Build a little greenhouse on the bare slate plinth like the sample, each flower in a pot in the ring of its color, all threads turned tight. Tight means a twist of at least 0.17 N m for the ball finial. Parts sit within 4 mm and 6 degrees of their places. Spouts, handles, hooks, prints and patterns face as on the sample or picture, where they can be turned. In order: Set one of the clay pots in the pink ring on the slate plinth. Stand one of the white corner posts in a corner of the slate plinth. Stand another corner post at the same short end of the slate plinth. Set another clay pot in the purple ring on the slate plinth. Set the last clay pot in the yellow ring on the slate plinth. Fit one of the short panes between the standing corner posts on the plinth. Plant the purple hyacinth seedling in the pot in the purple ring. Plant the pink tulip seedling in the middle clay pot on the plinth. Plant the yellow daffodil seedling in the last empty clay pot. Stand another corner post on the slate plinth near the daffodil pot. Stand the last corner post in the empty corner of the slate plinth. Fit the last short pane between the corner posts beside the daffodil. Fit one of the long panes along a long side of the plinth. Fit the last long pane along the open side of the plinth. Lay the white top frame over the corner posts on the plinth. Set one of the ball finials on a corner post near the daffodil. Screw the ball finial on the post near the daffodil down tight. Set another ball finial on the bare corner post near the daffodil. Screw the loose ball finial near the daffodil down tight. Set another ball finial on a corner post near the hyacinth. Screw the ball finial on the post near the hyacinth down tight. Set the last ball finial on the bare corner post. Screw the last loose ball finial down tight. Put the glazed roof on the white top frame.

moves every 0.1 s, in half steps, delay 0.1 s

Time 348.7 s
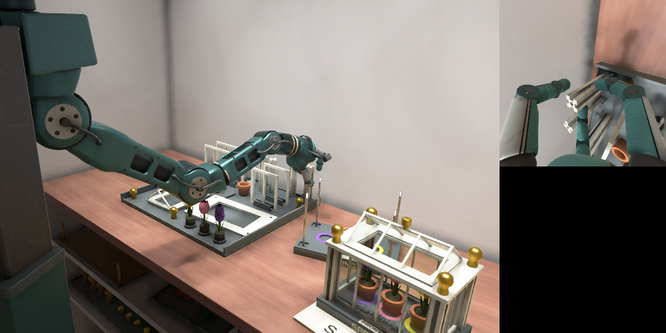C520 R550618553540576551420556478046t500468652i527515652m473516652e465595477

R500522500
hold
hold
hold
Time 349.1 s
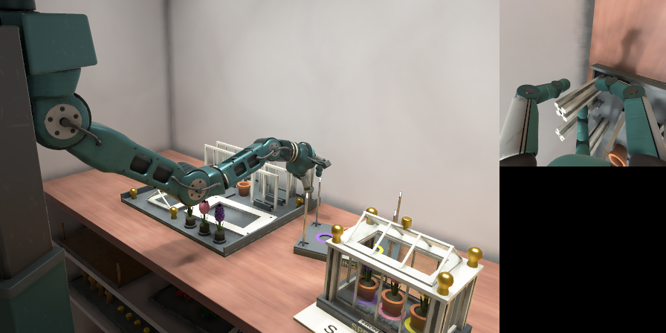C520 R550622553540576551420556478046t500468652i527515652m473516652e464596477

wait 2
Rt500504500i496498500m504498500
hold
Rt500504500i496498500
Rt500504500i496498500m504498500
Rt500504500i496498500m504498500
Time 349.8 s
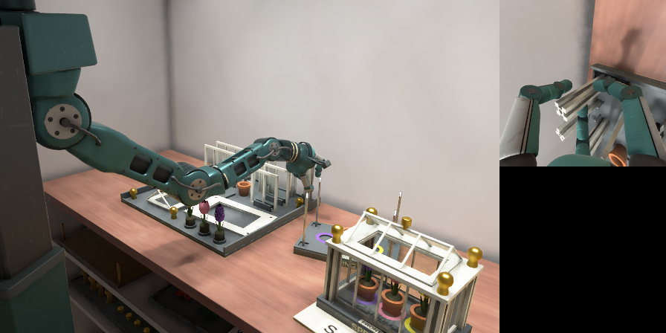C520 R550621553540576551420556478038t500472652i523514652m476514652e464596477

Rt500504500i496498500
Rt500504500i496498500m504498500
Rt500504500i496498500m504498500
Rt500502500i499500500m499500500
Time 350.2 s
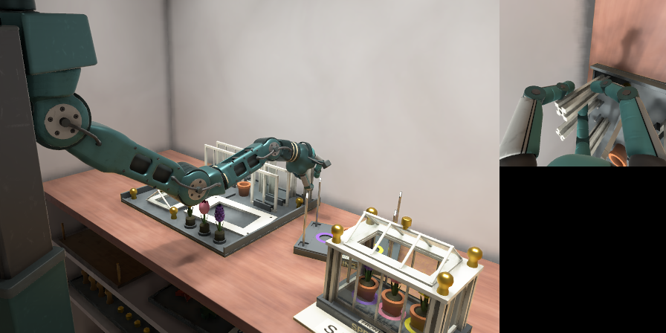C520 R550621553540576551420556478030t500477652i520511653m479512652e464596477

Rt500502499i496498498m504498498
Rt500504497i493496496m508496496
Rt500504498
R500494500t500504499i494497498m508495497
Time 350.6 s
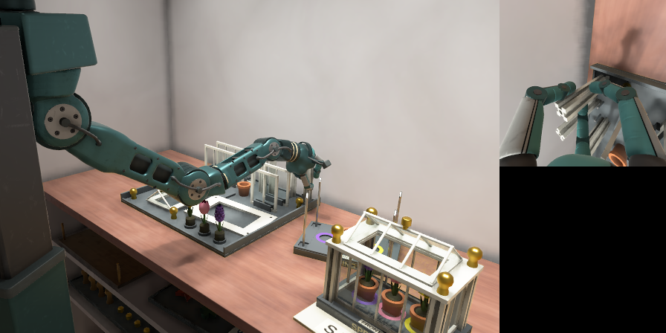C520 R550621553540576551420556478027t500479652i518510652m480512652e464596477

R500482500
R499460498500502500500
R499438494500504500500
R495424480501512502500i495498498
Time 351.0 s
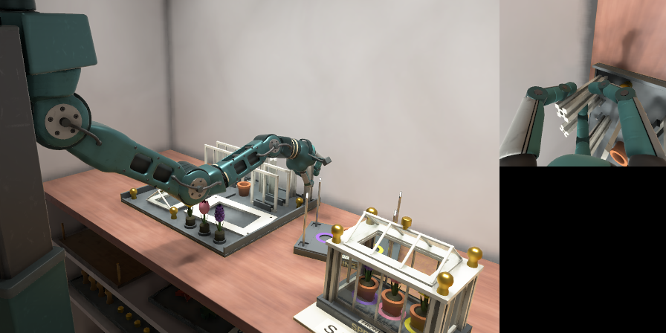C520 R550618553540576551420556479025t500480652i517510652m480512652e465595477

R490416457499524503500i495498498
R485420437498534504500
R482428424498542504500i494498498
R482436417499548505500i494499498
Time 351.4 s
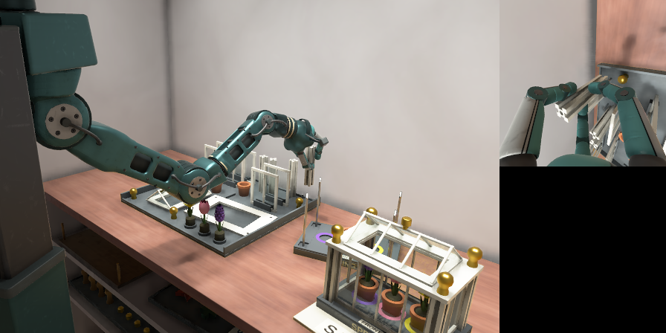C520 R549601545546577544417555491025t500480652i517510652m480512652e464595478

R480436414499550505500i494499498
R482436413498550504500i494499498
R482438413498550504500i494499498
R482444413499552505500i494499498
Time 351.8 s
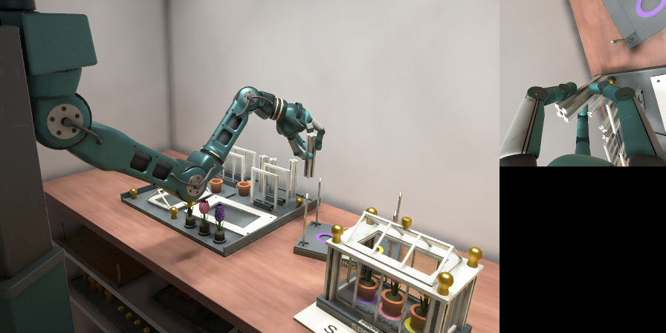C520 R545588527556579526417552520025t500480652i517510652m480512652e462595480

R482454413497552507500i494499498
R483466410496552505500i494500498
R483480410496554505500i494500498
R484490412498552504500i494500498
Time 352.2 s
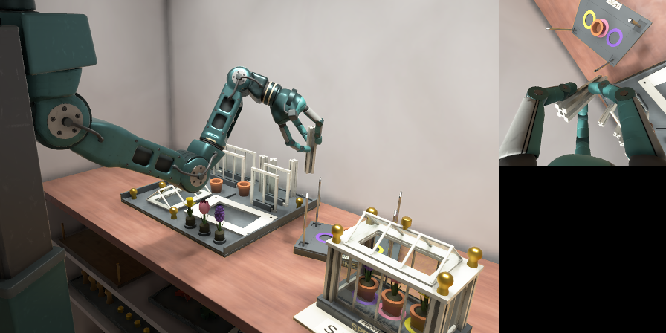C520 R541578508559581504428550548025t500480652i517510652m480512652e464590483

R485496418498548504500i494500498
R487502428498542504500i494500498
R491508442498534504500i494500498
R493512458498524504500i494500498
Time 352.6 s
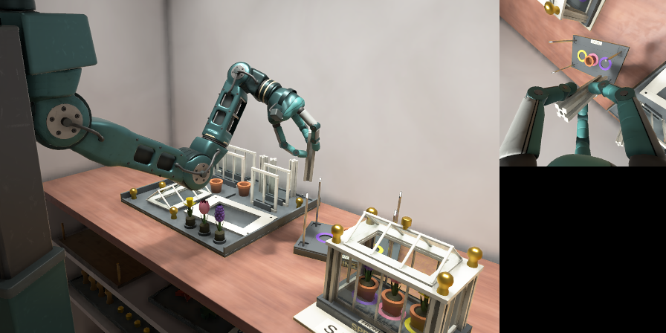C520 R538577490555582484447549570025t500480652i517510652m480512652e466588482

R495512473499516503500i494500498
R496506486498510501500i494501498
R499502494i494501498
Ri494501498
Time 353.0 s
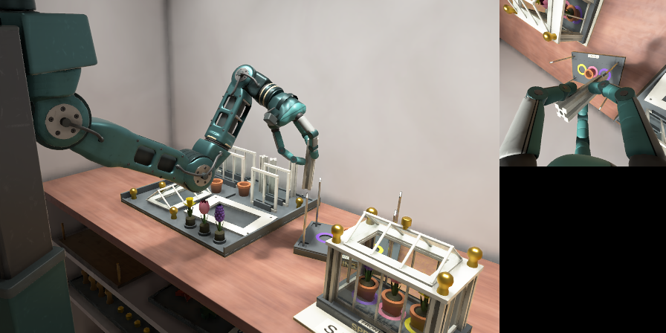C520 R536579483551583477456548576025t500480652i517510652m480512652e467589481

R500500500i494501498
Ri494501498
Ri494501498
Ri494501498
Ri494501498
Ri494501498
R499500498500504500500i494501498
R500502496500508500500i494501498
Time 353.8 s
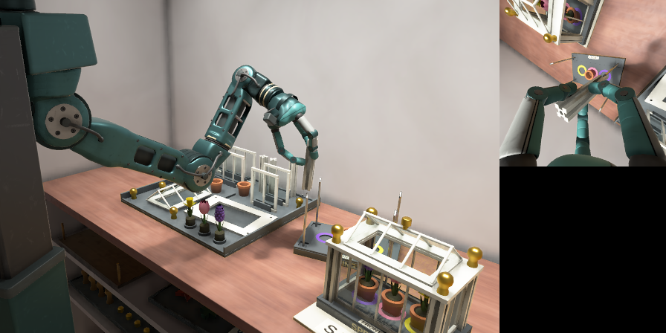C520 R536579483551583476456549576025t500480652i517510652m480512652e467589481

R501504495500512500500i494501498
R502506496500510500500t500502499i494501498
R501506497500508500500i494501498
R499506498i494501498
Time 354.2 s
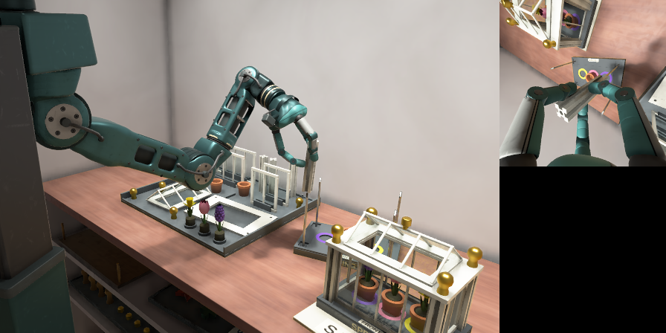C520 R536580482549583472462549579025t500480652i517510652m480512652e467588481

R500506500i494501498
R500510500i495501498m509495496
R500510500i495501498
R500508500i494501498
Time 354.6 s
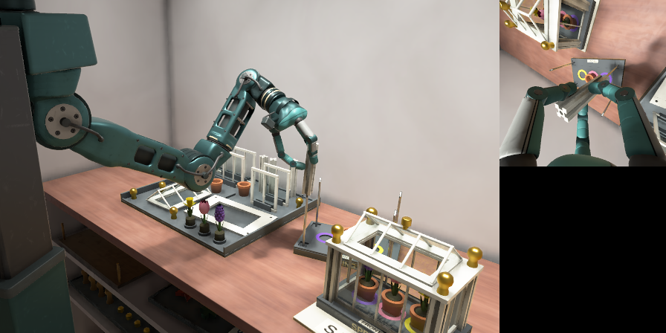C520 R536582482548583472463549579025t500480652i517510652m480512652e467589481

R500506500i494501498
Ri494501498
Ri494501498
Ri494501498
Ri494501498
Ri494501498
Ri494501498
Ri494501498
Ri495501498
R498504501499500498500i495501498
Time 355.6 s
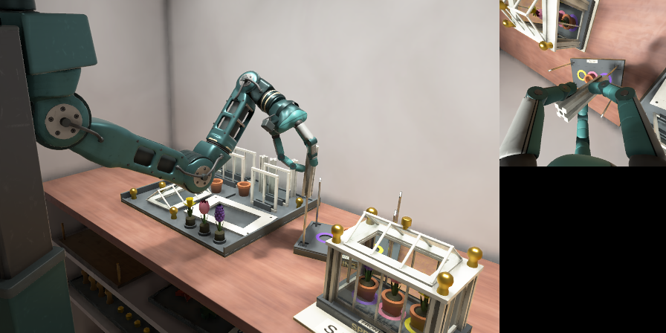C520 R536583482548583472463549579025t500480652i517510652m480512652e467589480

R495512503497498495500i494501498
R494530506494498494500i494501498
R496554505495500496500i494501498
R498576504496500498500i494501498
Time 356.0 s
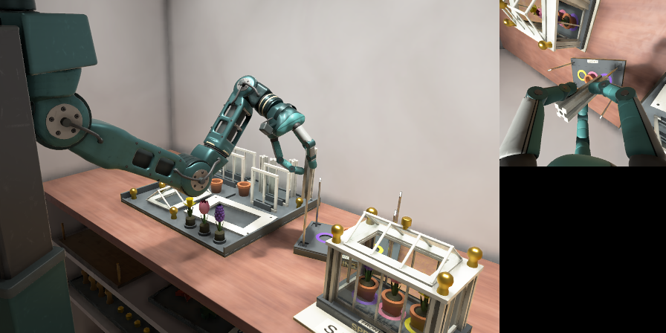C520 R536586482551581470463551578025t500480652i517510652m480512652e465593480

R498588501499500498500i494501499
R500592500i495501499
R500590500i497502500m508495497
R499580498i498502500
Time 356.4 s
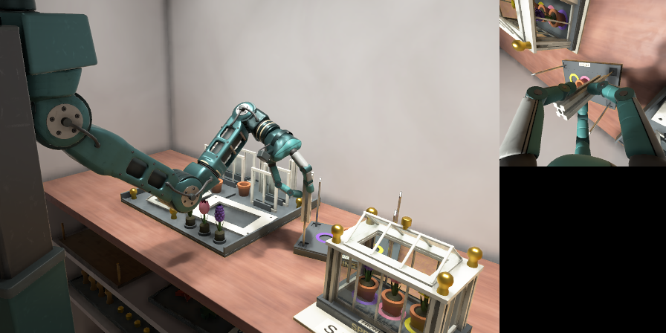C520 R536603483552580469464553577023t500479652i515509651m481511651e459601476

R499564498i498502500m507495497
R499546498i498502500m507495497
R499530498i498502500m507495497
R499516498i498502500m507495497
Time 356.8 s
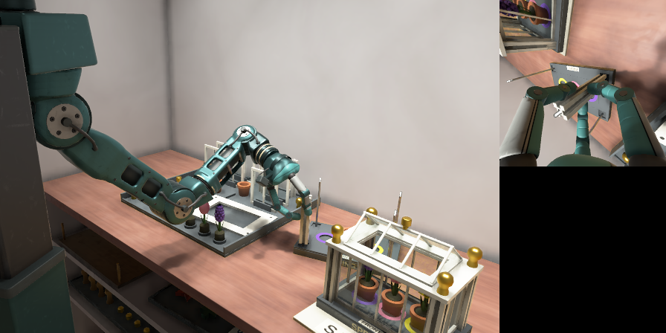C520 R536617483552580469464553577023t500479652i515509651m482511652e456607472

Rt500504499i498502500m506495497
Ri499502500m506495497
Ri499502500m506495497
Ri499502500m506495497
Ri499502500m506495497
Ri499502500m506495497
Ri499502500m506495497
Ri498502500m505494498
R501502497498502501500i498502500m505494498
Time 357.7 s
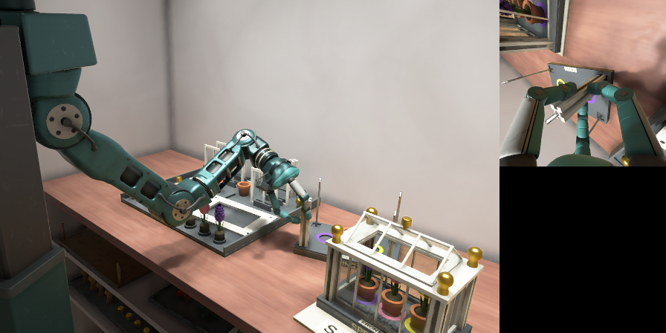C520 R536619483552580470465553577022t500480652i515509651m482510651e455607472

R500500500498506501500t500504498i499502500m505494498
R500500500501510502500i499502500m505494497
R501498502501514502500i497498498m506495498
R501498502500516500500m505496498
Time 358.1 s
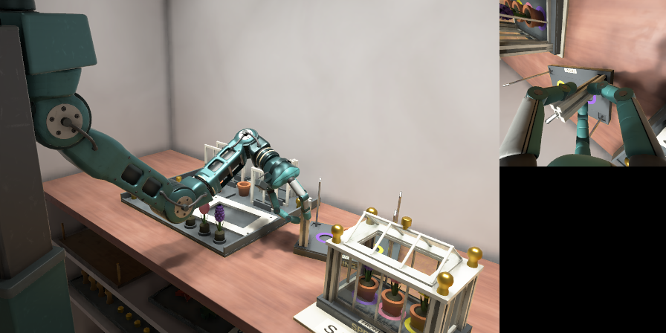C520 R535619483550580467468552579022t500480652i515508651m482510651e456606473

R501498502498514501500m505496498
R500496500498512501500t500502499i502501501m503497499
R500496500500510500500m503496499
R500498500500508500500m503496499
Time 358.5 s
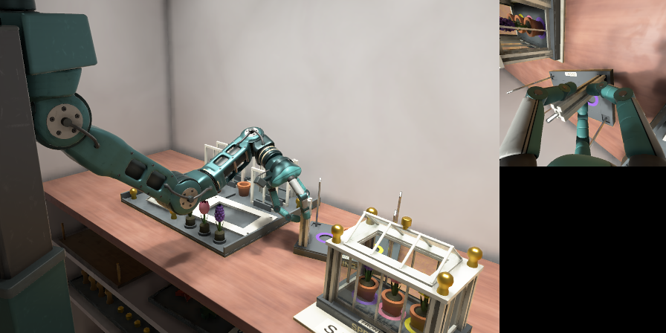C520 R535618483546580462476553581022t500480652i514508650m482511652e459602476

R500498500i499500500m503497499
Rm503497498
Rm504497498
Rm504497498
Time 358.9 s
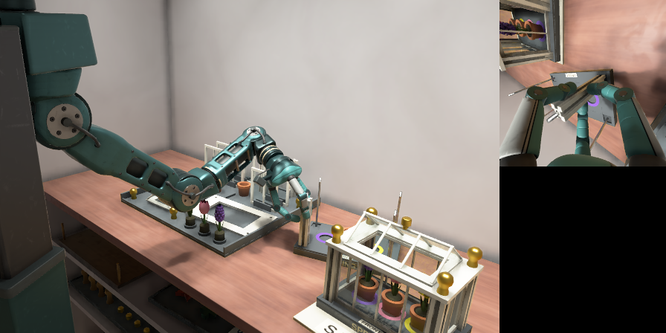C520 R535618484545580461478553582022t500480652i514508651m481511652e460600477

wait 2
R500502500
R498504501500502500500
R498508501
R500508500
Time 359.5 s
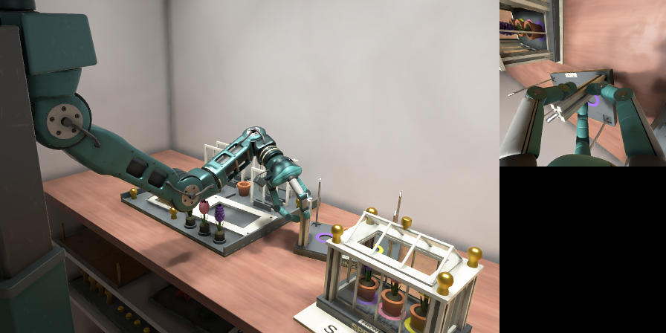C520 R535619484545580461478553582022t500479652i514508651m482511651e460600477

R500508500
hold
Rm504497499
Ri499499499m504496498
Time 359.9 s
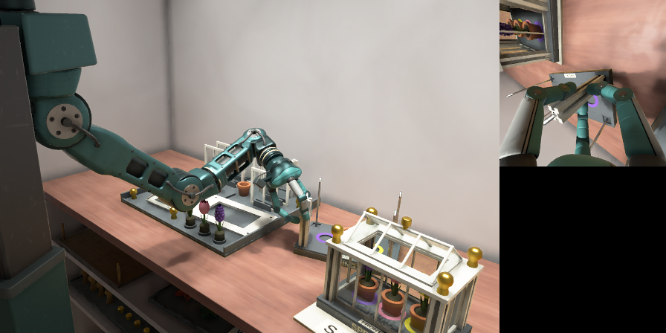C520 R535620484545580460479553582022t500479652i514508651m482511651e460600477

Rt500504498i498499499m505496498
Ri498499499m505495498
Rm505495498
Rm505495498
R500502500500502500500m505496498
R500500500m505496498
R500498500500504500500m505496498
R500498500500506500500m505496498
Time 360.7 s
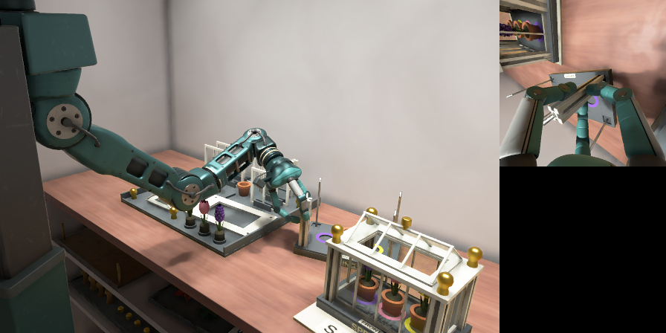C520 R535620484545580460480553583020t500480651i513507650m482510651e460600477

R500496500t500503499i502501500m502497499
Rm502497499
Ri501500500m503497499
Rt500502500i501500501m503497499
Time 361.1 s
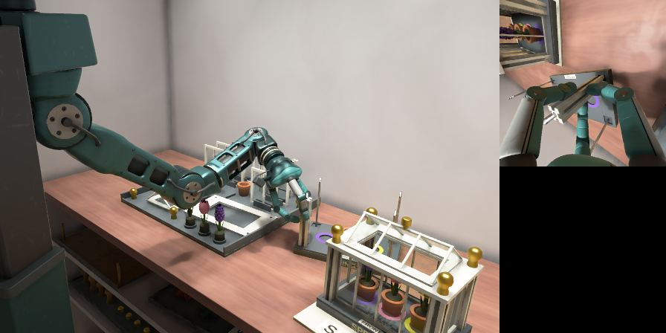C520 R535619484544580459482553583022t500480652i514508650m482511651e461599478

Rm503497499
Rt500502499m503497498
R500500500500502500500m503497499
hold
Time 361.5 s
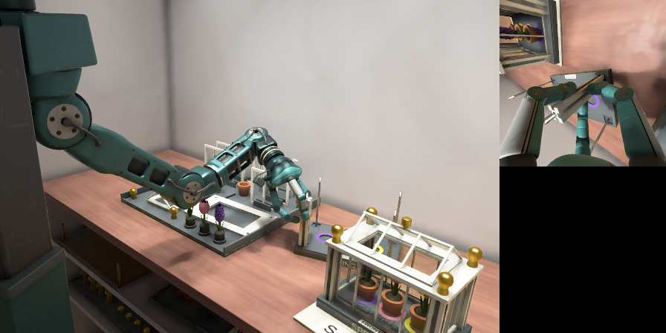C520 R535619484544580459482553583022t500479652i514508651m482511651e461598478

hold
R498504501
R499506503
R498508501
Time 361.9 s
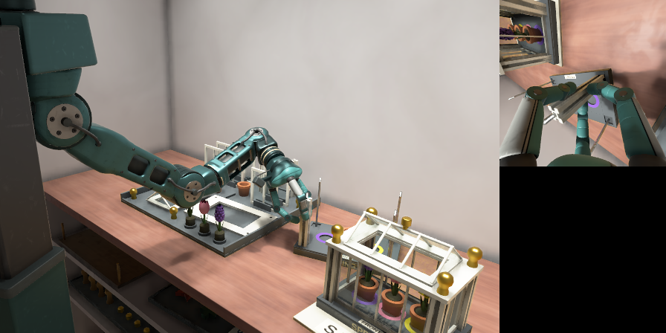C520 R535620484544580459482552583022t500479652i514508651m482511652e461598478

R500506500
R500506500
R500502500
hold
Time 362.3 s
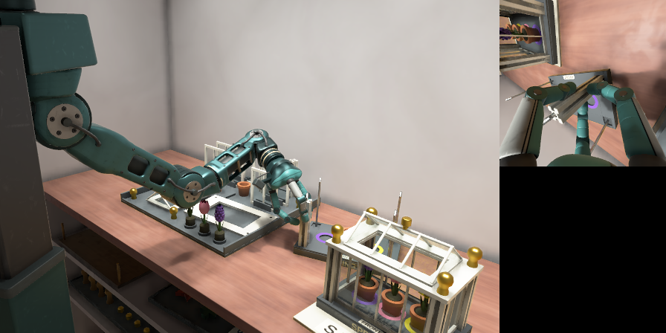C520 R535621484544580459482553583022t500479652i514508651m482511652e461598478

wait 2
Rt500501500m501499500
Rt500501500m501500500
Rt500499500i501501500m499500500
Rt500498500i502501500m498501500
Rt500497500i503502500m498501500
Rt500497500i503502500m497502500
Rt500493500i509505501m493504500
Ri509505501
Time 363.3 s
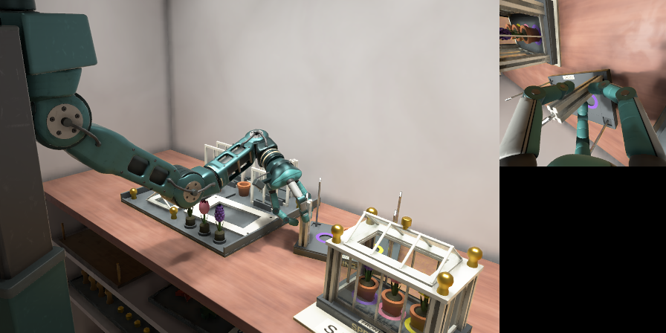C520 R535621484543580459482553583029t500476652i517510651m479512652e461598478

Rt500495500i508505501
hold
hold
hold
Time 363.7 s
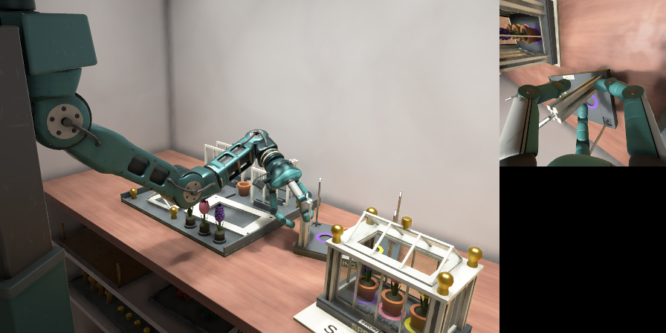C520 R535621484543580459482553583045t500469652i526515652m473516652e461598478

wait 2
R500486500t500501500i499499500m501499500
R498470501t500504499i495497499m506497499
R499446503t500501500i499500500m501500500
R497426507500496500500t500504499i495497499m505497499
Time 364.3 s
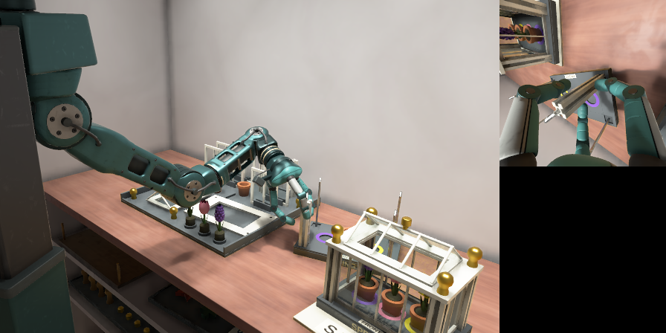C520 R535618484544580459482553583042t500470652i525515652m474515652e461598478

R495414519501490502500t500500501i501501501m499501501
R490418534502484503500
R484444561501472506500
R478472586502460508500
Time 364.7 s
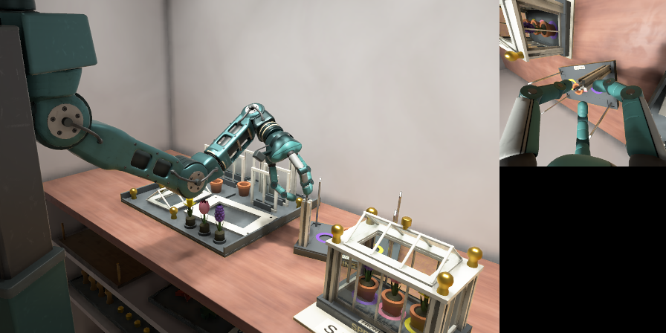C520 R534602488545581462476551582039t500472652i524514652m476514652e462593482

R475492602503452510500
R474500607505448511500
R474504607503446512500
R474504607505448511500
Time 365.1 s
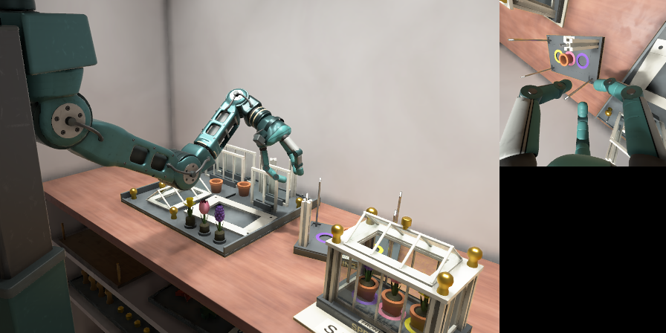C520 R529598509549585479448547571041t500471653i525514653m475514653e457591488

R475504609505448511500
R475504609505448511500
R476506606505448511500
R477506608505446511500
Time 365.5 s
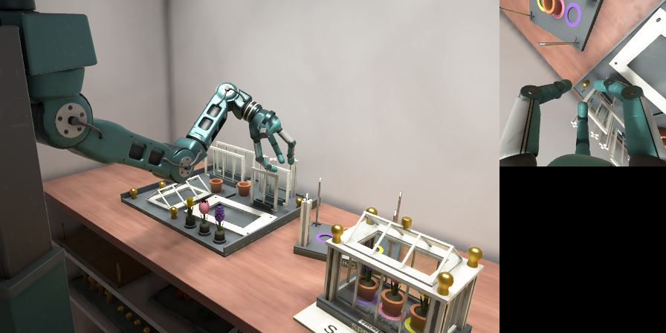C520 R524599532545589499421540547041t500471653i525514653m475514653e453588493

R477504608506446510500
R477504608506448510500
R478504602505452511500
R480504594505456511500
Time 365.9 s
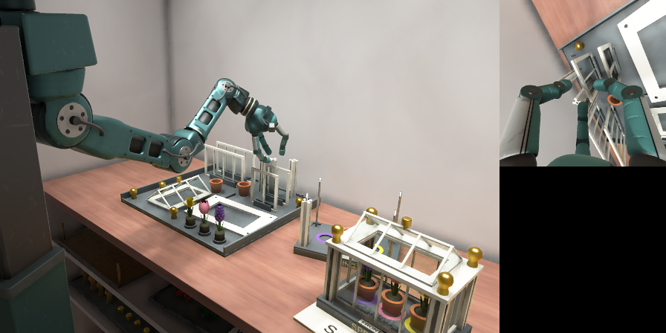C520 R519601555535592517406532514041t500471653i525514653m475514653e452583497

R484504578505462509500
R488502561504470507500
R493502542503478505500
R495500526502486503500
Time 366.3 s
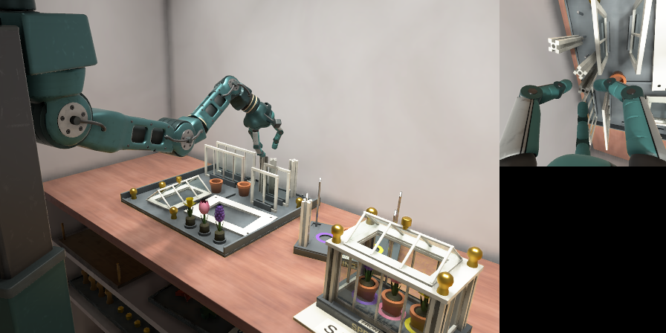C520 R515601572522594527404526488041t500471653i525514653m475514653e453573501

R498502513
hold
hold
hold
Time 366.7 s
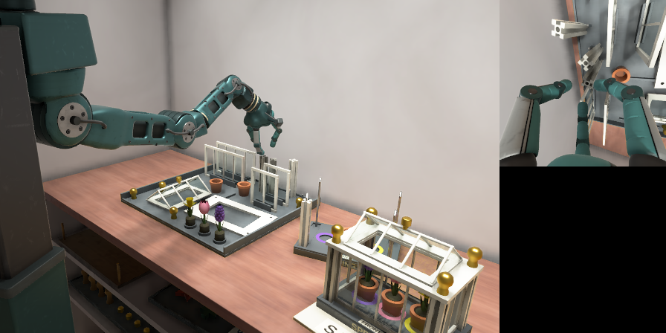C520 R514602576519594529405525483041t500471653i525514653m475514653e454569502

hold
R500510500
R500524500
R500542500
R500554500
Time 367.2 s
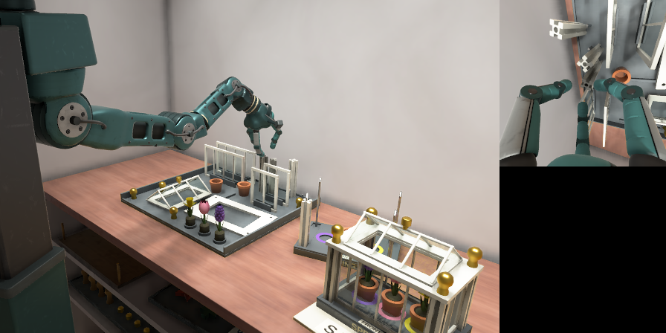C520 R514604576519594529405525483041t500471653i525514653m475514653e454571501

R500558500
R500548500
R500534500
R500522500
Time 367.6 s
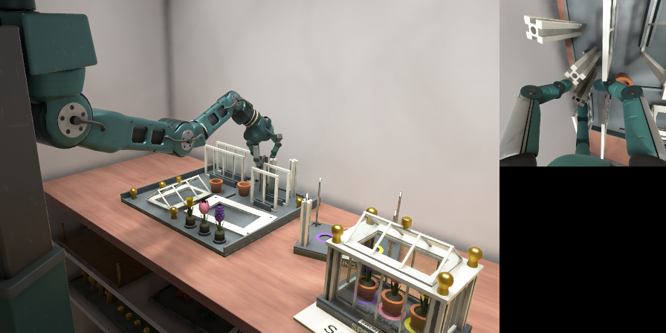C520 R514615576519594529405525483041t500471653i525514653m475514653e453575500

hold
hold
hold
hold
hold
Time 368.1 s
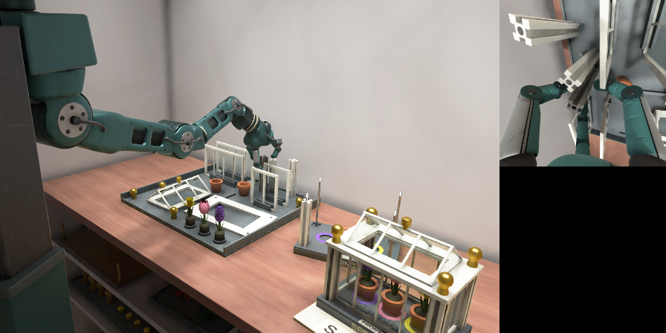C520 R514618576519594529405525483041t500471653i525514653m475514653e453575500

Rt500506500i495497500m505497500
hold
Rt500506500i495497500m505497500
Rt500506500i495497500m505497500
Rt500506500i495497500m505497500
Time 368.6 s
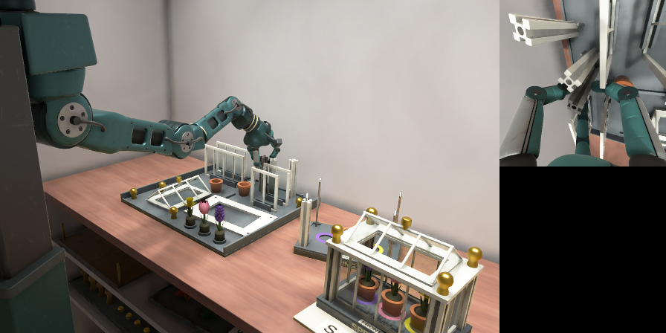C520 R514617576519594529405525483029t500478653i520512653m480512653e453575500

Rt500506500i495497500m505497500
Rt500503498i496498498m504498498
Rt500505496i492495495m508495495
R500494500t500505497
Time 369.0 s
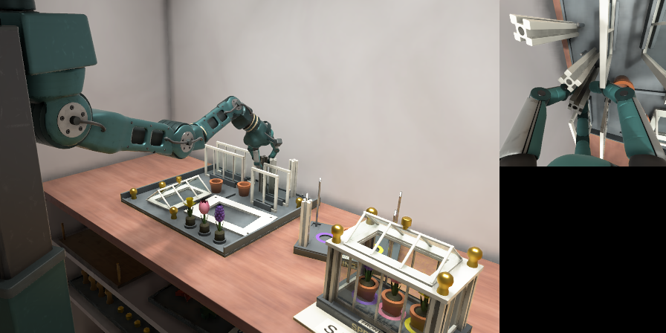C520 R514617576519594529405525483024t500481653i518511653m482511653e453575500

R500482500
R500458500i493496497m507496497
R499432498t500503499m507496497
R501408497499502498500t500502499
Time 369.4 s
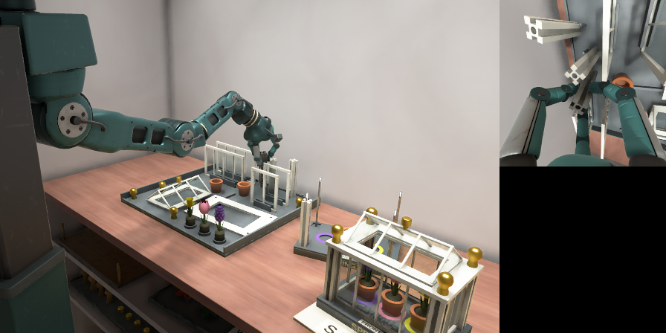C520 R514612576519594529405525483021t500483651i517510652m483510652e453574500

R502394496i493496497
R503388493500502500500i492496497
R505392490501504502500i492496497m507497497
R512406477498510501500i492497497m508497497
